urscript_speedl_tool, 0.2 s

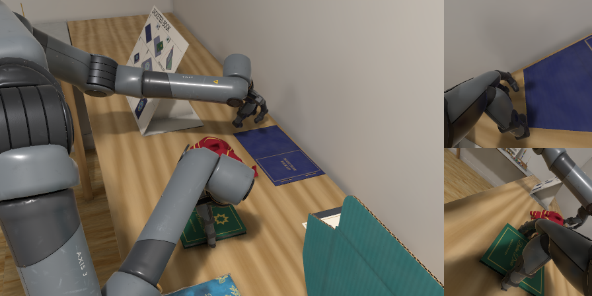R -36 653 717, -2 100 4, -35 -4 94, 96, tips 16 -12 122, 29 109 121, 6 108 124, -18 109 120. L 80 643 1142, -22 97 7, -65 -10 -75, 33, tips 17 -13 110, 27 -81 111, 6 -44 75, -13 -41 67. Base. Camera 1448, 1 54 84, 100 -1 0

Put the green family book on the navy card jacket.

speedl(in_tool([0.002, 0.003, -0.054, 0.03, 0.04, 0.01]), a=5) # right
rq_move(18) # right
set_thumb([0.000, 0.000, 0.000]) # right
set_index([0.000, 0.000, 0.000]) # right
set_middle([0.000, 0.000, 0.000]) # right
set_ring([0.000, 0.000, 0.000]) # right
speedl(in_tool([0.000, 0.000, 0.000, 0.00, 0.00, 0.00]), a=5) # left
rq_move(168) # left
set_thumb([0.000, 0.000, 0.000]) # left
set_index([0.000, 0.000, 0.000]) # left
set_middle([0.000, 0.000, 0.000]) # left
set_ring([0.000, 0.000, 0.000]) # left
set_base([0.000, 0.000, 0.00])
